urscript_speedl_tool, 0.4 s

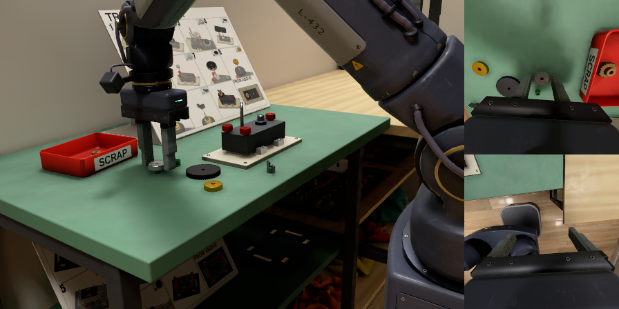R 383 45 946, 0 100 0, 62 0 78, 110. L -132 242 731, 0 100 -1, -80 1 59, 41. Camera 263, -1 31 95, 100 3 0

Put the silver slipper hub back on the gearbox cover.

speedl(in_tool([0.000, 0.000, 0.000, 0.00, 0.00, 0.00]), a=5) # right
rq_move(0) # right
speedl(in_tool([0.000, 0.000, 0.000, -0.02, 0.00, 0.00]), a=5) # left
rq_move(207) # left
